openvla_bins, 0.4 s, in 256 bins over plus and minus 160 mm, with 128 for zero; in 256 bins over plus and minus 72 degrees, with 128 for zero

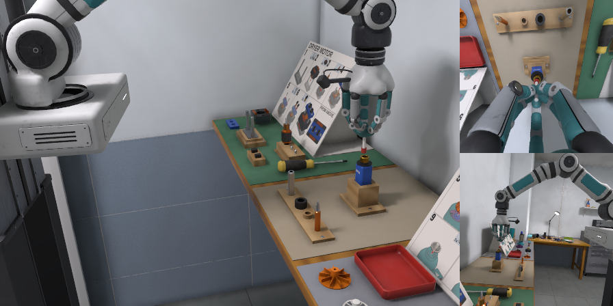R 296 -50 1004, 5 92 39, 72 -30 62, 1, tips 0 -8 144, 8 -3 145, 5 7 144, -5 7 144, -8 -3 144. Base. Camera 550, -6 -92 -39

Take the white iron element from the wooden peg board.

131 127 129 128 128 128 27 128 128 128 128 128 128 128 129 129 128 128 128 127 128 129 128 128 128
